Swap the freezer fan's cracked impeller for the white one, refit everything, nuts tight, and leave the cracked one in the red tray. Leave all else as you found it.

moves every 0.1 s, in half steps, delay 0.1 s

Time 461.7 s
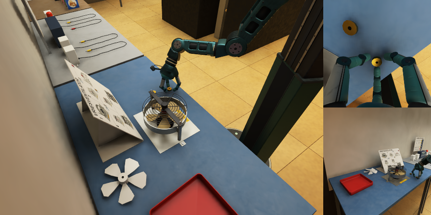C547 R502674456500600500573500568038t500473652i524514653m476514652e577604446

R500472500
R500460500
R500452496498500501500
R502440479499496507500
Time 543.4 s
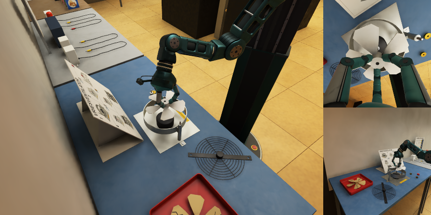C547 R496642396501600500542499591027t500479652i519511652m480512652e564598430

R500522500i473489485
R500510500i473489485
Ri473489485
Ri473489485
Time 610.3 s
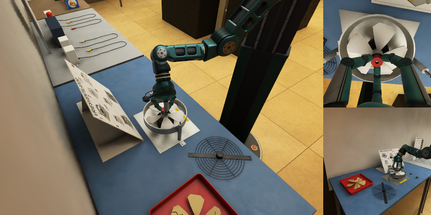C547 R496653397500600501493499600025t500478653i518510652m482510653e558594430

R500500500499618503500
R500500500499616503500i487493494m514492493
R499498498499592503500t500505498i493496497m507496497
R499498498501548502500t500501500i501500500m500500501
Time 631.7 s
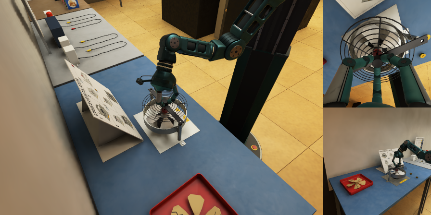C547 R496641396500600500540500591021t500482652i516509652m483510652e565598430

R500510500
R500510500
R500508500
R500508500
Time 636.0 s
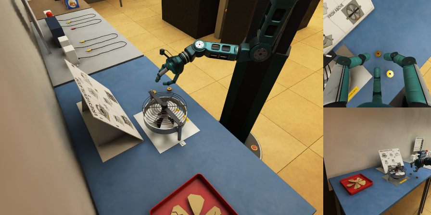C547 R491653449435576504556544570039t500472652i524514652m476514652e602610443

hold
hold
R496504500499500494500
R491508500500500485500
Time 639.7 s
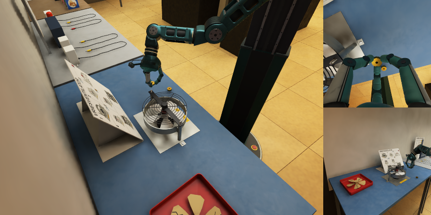C547 R480650442499600500528500596019t500482652i515509652m484509652e551589450

R500444471502462499500t500512495i489493494m513491493
R500452467502462499500t500510495i491494495m511493494
R500466456499462498500i491494495m511493494
R500480447499464498500i491494495m511492494
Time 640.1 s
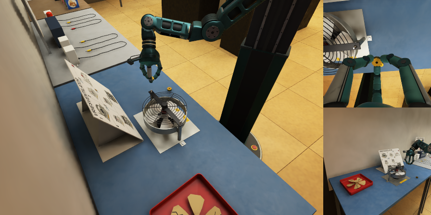C547 R480639436499600501501499600019t500482652i515509652m484509652e546585448

R500492443499466498500i491494495m511492494
R499498445500468500500i491494495m511492494
R499504454500472500500i491494495m511492494
R500506465500476500500i491494495m511492494
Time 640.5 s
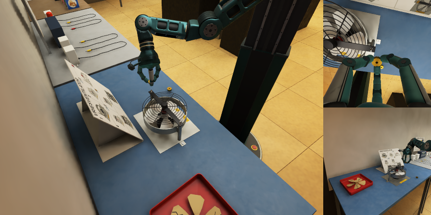C547 R480637425500600500476500597020t500482652i515509652m484509653e542581443

R500512480500480500500i491494495m510492494
R501516493500482500500i491494495m510492494
R500516500500488500500i491493495m510492494
R501512502500492500500i491493496m510492495
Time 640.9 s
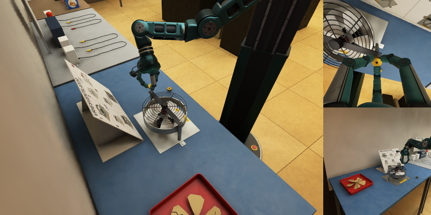C547 R480639421500600500462500592020t500482652i515509652m484509652e539578440

Ri491493496m510492495
R500500500500498500500i491493496m510492495
Ri491493495m511492494
Ri491493495m511491494
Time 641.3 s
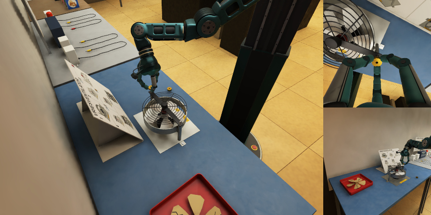C547 R480641421500600500458500591020t500482652i515509652m484509653e539577439

Ri491493495m511491494
Ri491493495m510491494
Ri491493495m510491494
Ri491493495m510491494
Ri491493495m510491495
Ri491493495m510491495
R502502499i491493495m510491495
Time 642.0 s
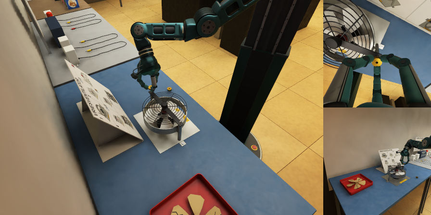C547 R480640421500600500458500591020t500482652i515509652m484509652e539577439

R502506499i491493495m510491494
R500510500i491493495m510491494
R500510500i491493495m510491494
R500510500i491493495m510491494
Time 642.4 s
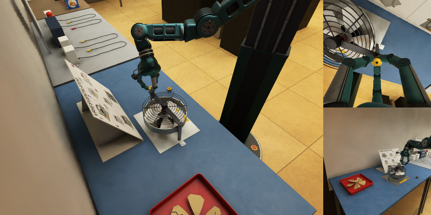C547 R480642421500600500458500591020t500482652i515509652m484509653e539577439

R500510500i491493495m510491495
R500510500i491493495m510491495
Ri491493495m510491495
Ri491492495m510491494
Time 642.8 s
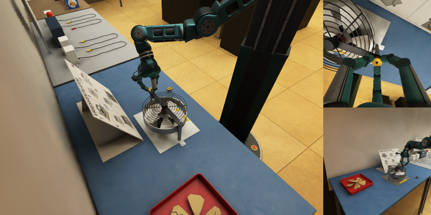C547 R480644421500600500458500591020t500482652i516509652m484509653e538576439

Ri491492495m510491494
Ri491492495m510491494
R502502499500508500500i492493495m509491495
R500502500500546500500t500509496i492493495m509491495
R500502500500586500500i492493495m509491495
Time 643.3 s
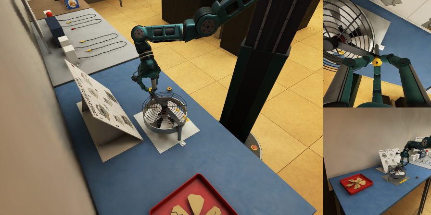C547 R480644421500600501460499591020t500482652i515509652m484509653e538577439

R503502501498610501500t500510496i491492495m511490494
R502502499498616501500t500511495i490491494m512489493
R502502499498618501500t500512495i489491493m512489493
R502502499500618500500i489491493m511489493
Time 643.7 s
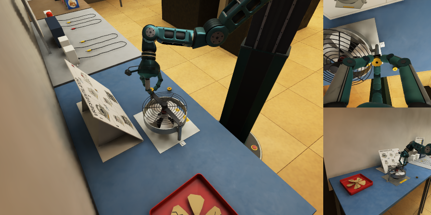C547 R480644421500600500527500596019t500482652i515509652m484509653e551589440

R502502499501618502500i489491494m511489493
R501500497501608502500t500509496i492493495m509492495
R501500497501572502500t500503499i497498499m503497499
R502502499501524502500t500499500i501500500m499500500
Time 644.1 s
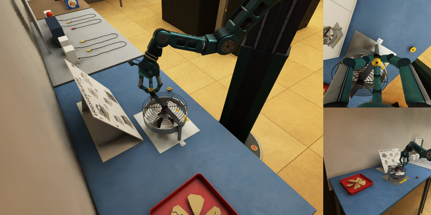C547 R480644421501600500588500547019t500482652i515509652m484509652e560596437

R502502499500462500500t500499500m499501500
R500502500500412500500t500498500i501501500m498501500
R498500501500388500500t500498500i502501500m497501500
R500500500500382500500t500496499i504503500m495503500
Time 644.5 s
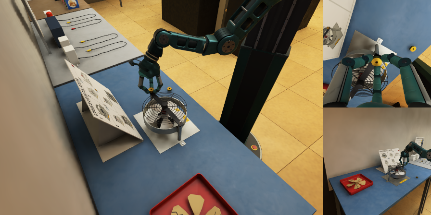C547 R481644421500600500579500562024t500479653i517510652m483510653e559596438

R498498501500382500500t500496499i505503500
R498498501498384501500t500504500i498499501m503498500
R497498499498384501500t500504500
R497498499500390500500i496498500
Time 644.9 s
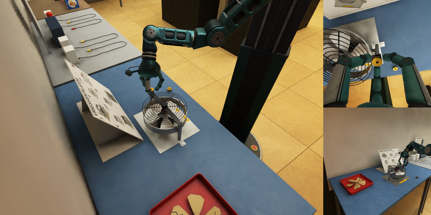C547 R481644421500600501507499600032t500476652i521512652m479512653e548587440

R499498498500428500500t500505500i495497500m505497500
R500498500499478498500i494497499m501499499
R500500500500540500500t500505500i499499499
R500502500500588500500t500503498i494497497m507496497
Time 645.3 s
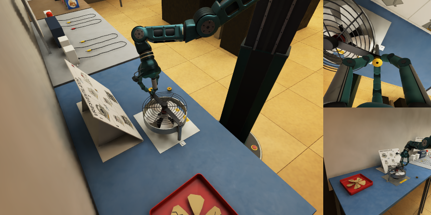C547 R480644421500600500457500590022t500481653i517510654m483510654e538577440

R503502501500614500500t500507496i490494494m513492494
R503500501500620500500t500510494i485492492m517490491
R502500499500618500500m515491492
R500500500501618502500t500511495
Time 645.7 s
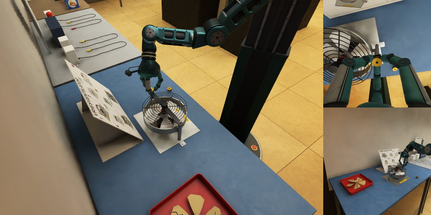C547 R481644421501600500526499597020t500481652i516509652m485509652e551589440

R502498499501618502500m514492493
R500498500499612503500t500508496i490494495m510494495
R499498498499572503500t500503499i497498499m504498499
R500498500501522502500t500499500i501500500m499500500
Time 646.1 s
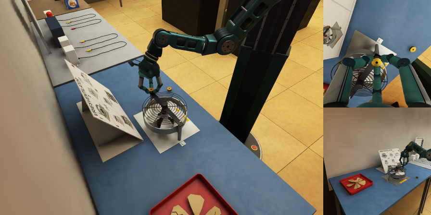C547 R481644421501600499588499547019t500481652i515509652m485509652e560596437

R500498500503460501500t500499500i501501500
R500500500502412499500t500498499i501501499m499501499
R498500501500388500500t500498499i502501499m498501499
R500500500498382501500t500495500i504503500m494503500
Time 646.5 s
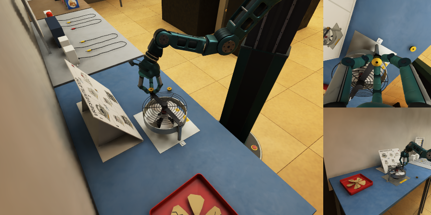C547 R481644421500600501579499561024t500479653i517510653m484509653e559596438

R500500500498382501500t500495500
R498500501500382500500t500502500i498499500m502499500
R498498501500382500500i496498500
R499498498499392498500t500504500
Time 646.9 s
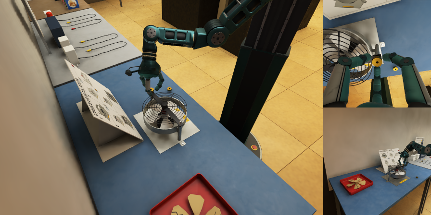C547 R481644421500600501507499600032t500475652i521512652m479512653e548587440

R499498498499430498500t500504500i496498500m504498500
R499498498500470500500t500504500i498499500m501499500
R502500499i500500499m500500499
Rt500501500i497498499m503498499
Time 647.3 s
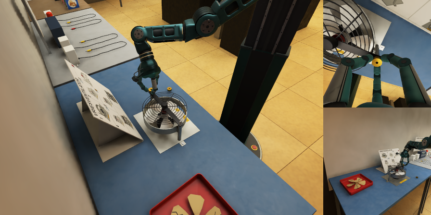C547 R480644421500600500456500590023t500480652i517510653m483510653e538576439

Rt500504498i491495496m509495496
Rt500506497i488493495m512494495
R500500500499508498500t500507496i487493493m512494494
R500500500500546500500t500508496i487492493m512493494
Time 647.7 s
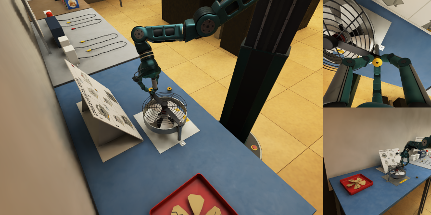C547 R480644421500600500456500590021t500481652i516509652m484509652e538576439

R500500500500588500500
R502498499500612500500m513493494
R502500499498618501500t500509496i487493493m513493493
R502500499499618503500
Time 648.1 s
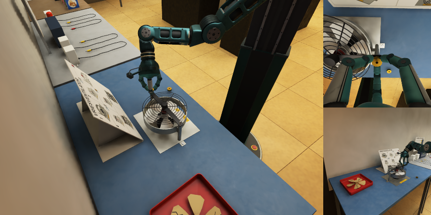C547 R480644421501600501505499600020t500481652i516509652m485509652e547586441

R502500499501618502500
R502498499501618502500
R500498500501610502500t500507497i490494495m509495495
R500498500501572502500t500502499i496498499m503498499
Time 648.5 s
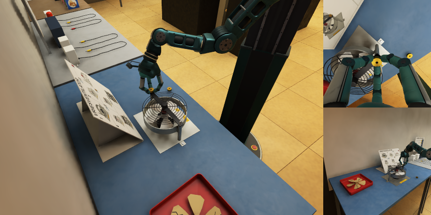C547 R481644421501600500578500563019t500481652i516509652m485509652e559596438

R500498500501524502500t500499500i501500500m499500500
R500500500502460499500t500499500i501501500
R500500500502412499500t500498500i501501500m499501500
R498500501500388500500t500498500i502501500m498501500
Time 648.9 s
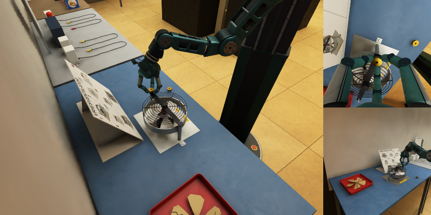C547 R481644421500600500589500546023t500479652i517510652m484509652e561597437

R500500500498382501500t500497500i503502500m497502500
R498498501498382501500
R498498501500382500500t500502500i497498500m502499500
R498500501500382500500t500504500m504498500
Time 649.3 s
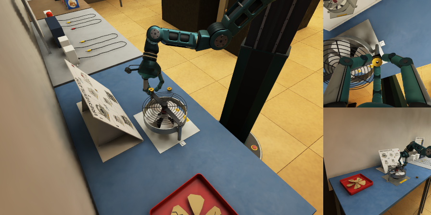C547 R481644421500600500528500596029t500476652i520511653m481511652e552590440

R500500500499390498500
R499498498499428498500t500504500i495497500m504498500
R499498498500478500500t500504501i499500500m499500500
R502500499500540500500t500501500i497498499m503498499
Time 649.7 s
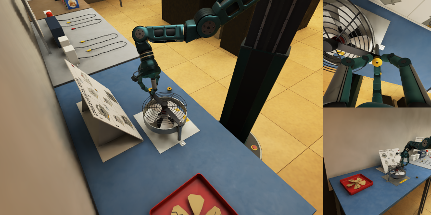C547 R480644421500600500458500591023t500480652i517510653m484509653e538576440

R502500499500588500500t500505497i492495495m509495495
R503500501500614500500t500509495i487493493m514492493
R502500499500618500500t500510495i486492492m515491492
R502498499498618501500
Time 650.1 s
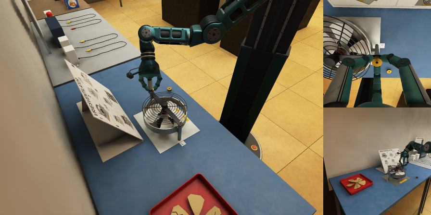C547 R480645421500600501505499600020t500481652i516509652m485509652e547586441

R501498497499618503500m513492493
R501498497501618502500
R499498498501610502500t500508496i490494495m510494495
R499498498501572502500t500503499i497498499m503498499
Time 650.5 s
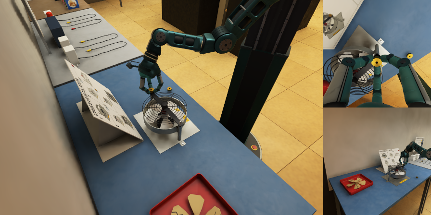C547 R481645421501600500578500563019t500481652i515509652m485509652e559596438

R499498498501522502500t500499500i501500500m499500500
R500498500503460501500t500498500m499501500
R499498503503412501500t500498500i501501500m499501500
R498500501500388500500t500498500i501501500m498501500
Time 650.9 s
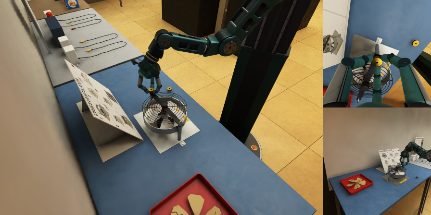C547 R481644421500600500589500546023t500479652i517510653m484509652e561597437

R498500501500382500500t500496500i504503500m495503500
R498500501500382500500t500495500m495503500
R498500501500382500500t500503500i496498500m503498500
R499498498499384498500i495497500m504498500
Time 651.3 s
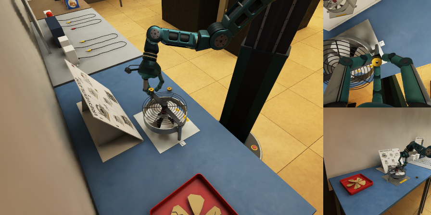C547 R481645421500600501528499596031t500475652i520512653m480511652e551590440

R500498500499390498500
R500498500497428499500t500505500m505497500
R499500498498470501500t500505500i499499499m501500500
R501500497500494500500t500501500i497498499m501499499
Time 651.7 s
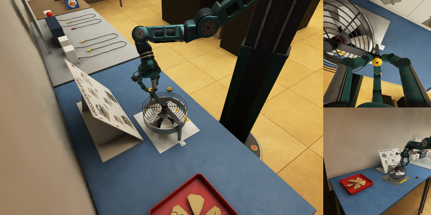C547 R480644421500600500458500591023t500480653i517510653m483510653e538576440

R502500499t500504497i492495496m507496496
Rt500507496i487492494m513493494
Rt500509496i484491492m514492493
R502500499500508500500t500510495i484491491m514492492
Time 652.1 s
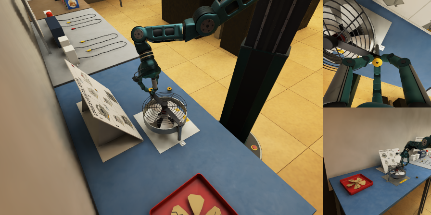C547 R480645421500600500455500589020t500481652i516509653m484509652e538576440

R502500499500546500500i485492492
R502500499500588500500
R502498499500612500500t500510496
R502498499500618500500
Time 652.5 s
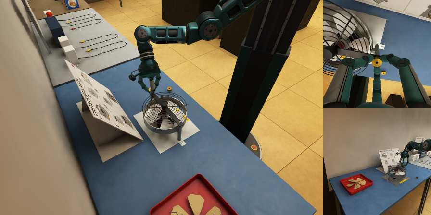C547 R480645421500600500485500599019t500481652i515509653m485509652e543583440

R502498499501618502500
R502498499501618502500
R502498499501618502500
R500498500501610502500t500508496i489494494m510494495
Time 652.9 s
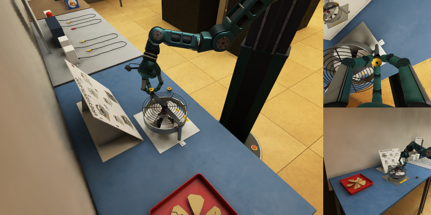C547 R481645421501600500563499578019t500481652i515509653m485509652e557594439

R499498498501572502500t500503499i496498499m503498499
R500498500501522502500t500499500i501500500m499500500
R500498500501460502500m499501500
R500500500502412499500t500498499i501501499m499501499
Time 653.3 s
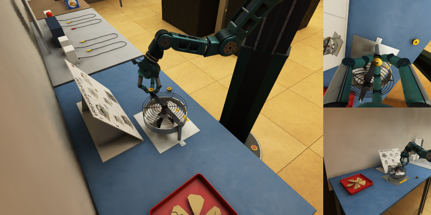C547 R481644421500600499593500537021t500480652i517510653m484509653e561597436

R498500501500388500500t500498499i501501499m498501499
R498500501500382500500t500495500i505503500m495503500
R498500501500384500500i505503500
R498500501500384500500t500502501i497498500m501499501
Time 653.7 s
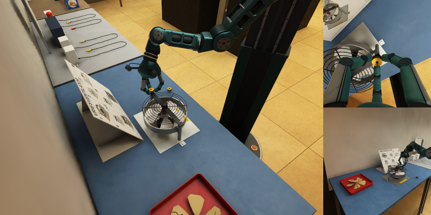C547 R481645421500600501547499588027t500477652i519511653m482510652e554592440

R500498500500382500500
R500498500497390499500t500505500i495497500
R499498498497428499500t500506500i495497500m505497500
R500498500499478498500t500505500i499500500m505497500
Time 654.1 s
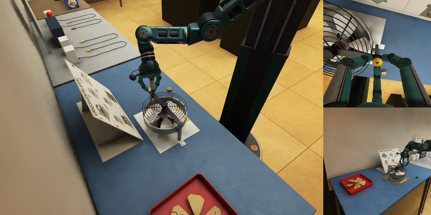C547 R480645421499600500468500595024t500479653i517510653m483510653e541579440

R502500499502540499500t500505500m501500500
R502502499502588499500t500504498i493496497m506497497
R502502499500614500500t500507496i488493494m510494494
R501500502498618501500t500510494i483490491m516491491
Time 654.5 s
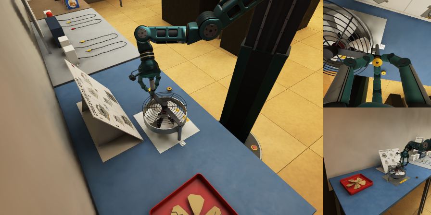C547 R480644421500600501484499599022t500482653i517510653m483510653e543582440

R500500500499620503500m515492492
R500500500501620502500t500511495i485492492
R502498499501618502500
R500498500501610502500t500508497i489494495m510494495
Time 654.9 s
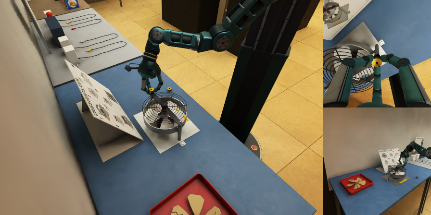C547 R480645421501600500563499578019t500482652i515509653m485509652e557594439

R500498500499572503500t500503499i496498499m503498499
R500498500501522502500t500499500i501500500m499500500
R500500500500460500500t500499500m499501500
R500500500502412499500t500498499i501501499m499501499
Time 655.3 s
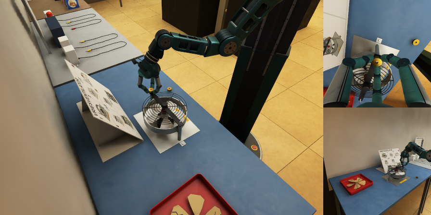C547 R480644421500600500593500537021t500480653i516509653m484509653e562597436

R500500500500388500500t500498499i502501499m498501499
R500500500500382500500t500495500i506503500m495503500
R498500501498384501500t500495500i505503500
R498498501498382501500t500502500i497498500m502499500
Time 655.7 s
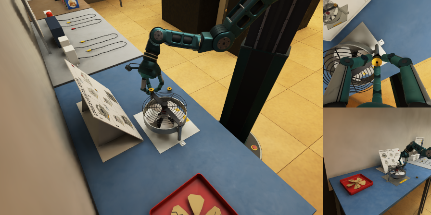C547 R481645421500600501547499588027t500477652i519511652m482510652e555593440

R499498498499382498500t500505500i495497500
R499498498499390498500t500505500
R499498498499428498500t500505500i495497500m504498500
R500500500500470500500t500505500i499499499m499500500
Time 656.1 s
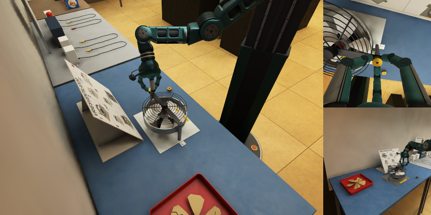C547 R480645421500600500468500595024t500479652i517510653m483510652e540579440

R502500499t500505500
Rt500503498i494496497m505497497
Rt500506496i488493494m512493494
Rt500509495i482490491m515491493
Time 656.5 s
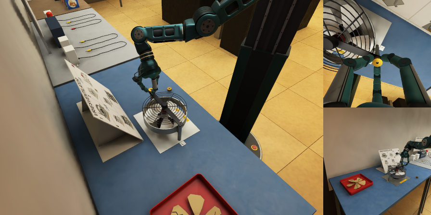C547 R480644421500600500455500589022t500482653i518510653m482510652e538576439

R500500500500508500500
R500500500500546500500i484491492m513493494
R502500499500588500500t500508496i487493494m511494495
R503500501500612500500t500507497i489494495m509495496
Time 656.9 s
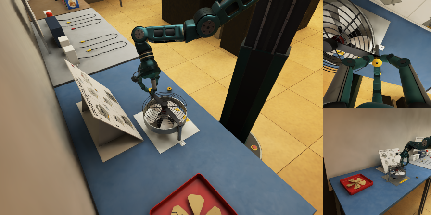C547 R480645421500600501467500594019t500482652i515509652m484509652e540579440

R502500499498618501500t500508496i488493494m511494495
R502500499498620501500t500510496i486492493
R502500499501618502500i485491492m512493494
R502500499501618502500
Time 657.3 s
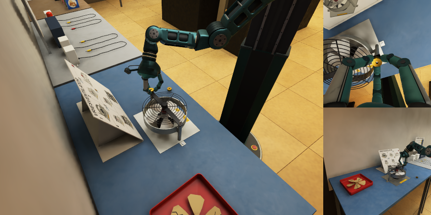C547 R480645421501600500545500589020t500482652i516509653m484509652e554592440

R502500499501610502500t500508497i489493495m509495496
R500500500499574503500t500503499i496498499m503498499
R500500500501524502500t500499500i501500500m499500500
R500500500500462500500i501501500m499501500
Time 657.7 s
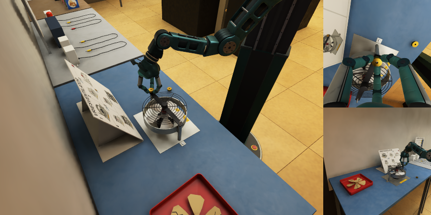C547 R480645421500600500593500538020t500481652i516509653m484509652e561597436

R500500500502412499500t500498499i501501499m498501499
R500500500500388500500t500498499i502501499
R500500500500384500500t500496499i505503499m496502500
R498498501498382501500t500495500m496502501
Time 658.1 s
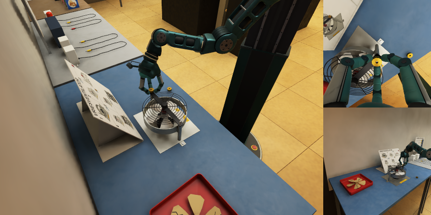C547 R481645421501600501564499576025t500478652i518510653m483510652e557594439

R498498501498382501500t500502501i497498500m501500501
R498498501500382500500t500503501i496498501m503498501
R498498501500390500500t500504500i496498500
R499498498499428498500t500505500i495497500m505497500
